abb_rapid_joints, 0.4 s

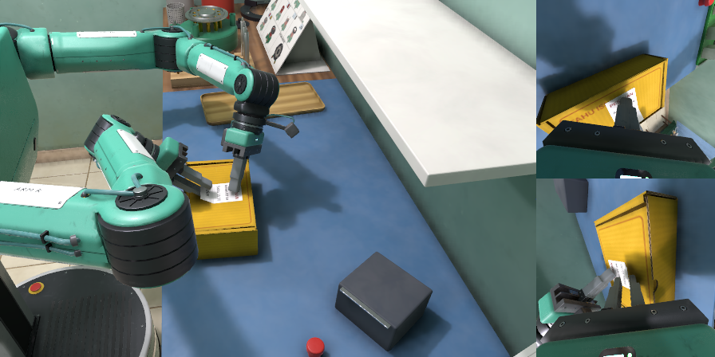R joints 101 30 -107 139 -138 97 26, 495 -102 94, 76 -7 -64, -64 5 -77, 14. L joints 83 12 -79 81 108 -82 36, 561 -106 90, -31 -42 -85, -44 -73 52, 0. Torso joints 502. Base. Camera 488 -803 706, 16 74 -65, 98 -20 1
T_ROB_R: MoveAbsJ [100.9,30.1,-107.1,138.7,-138.1,97.4,25.6], vmax, fine, tool0;
T_ROB_R: g_MoveTo 14.4;
T_ROB_L: MoveAbsJ [83.0,11.8,-78.6,80.7,108.3,-81.9,35.8], vmax, fine, tool0;
T_ROB_L: g_MoveTo 0.0;
Set_torso [502.3];
Set_base [0.0,0.0,0.0];

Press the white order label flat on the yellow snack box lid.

T_ROB_R: MoveAbsJ [101.2,30.1,-106.4,139.8,-137.1,98.3,26.0], vmax, fine, tool0;
T_ROB_L: MoveAbsJ [82.9,11.6,-78.9,80.3,108.1,-82.1,35.8], vmax, fine, tool0;
